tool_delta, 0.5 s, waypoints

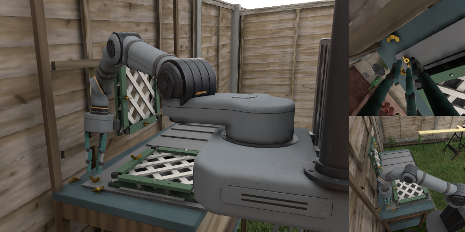R -288 415 992, -10 99 -13, 16 15 98, 30. Base. Camera 476, 0 22 98, 100 1 0

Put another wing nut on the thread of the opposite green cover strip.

R503493504483492525503 B500500500
